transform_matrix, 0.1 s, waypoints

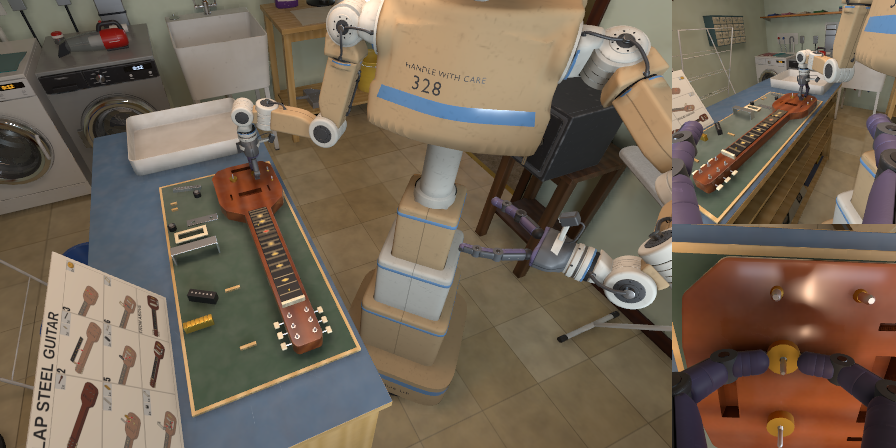R 83 -596 57, 0 0 -100, 71 71 0, 19, tips 0 -19 129, 0 17 130. L 381 129 372, -25 -97 -7, -97 25 0, 126, tips 0 75 146, 0 -74 147. Base. Camera 950 72 888, -64 -27 -71, -38 92 -1
right matrix: -0.706 0.708 -0.003 0.083 0.708 0.706 0.001 -0.596 0.003 -0.002 -1.000 0.057; gripper: 0.019; thumb: 0.000 -0.019 0.129; index: 0.000 0.017 0.130
left matrix: -0.014 -0.968 -0.252 0.381 -0.067 0.252 -0.965 0.129 0.998 0.004 -0.069 0.372; gripper: 0.126; thumb: 0.000 0.075 0.146; index: 0.000 -0.074 0.147
base: 0.000 0.000 0.000

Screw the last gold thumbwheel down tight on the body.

right matrix: -0.325 0.946 0.001 0.083 0.946 0.325 -0.001 -0.597 -0.001 0.001 -1.000 0.056; gripper: 0.005; thumb: 0.000 -0.015 0.128; index: 0.000 0.008 0.126
left matrix: -0.014 -0.968 -0.252 0.381 -0.068 0.252 -0.965 0.129 0.998 0.003 -0.069 0.372
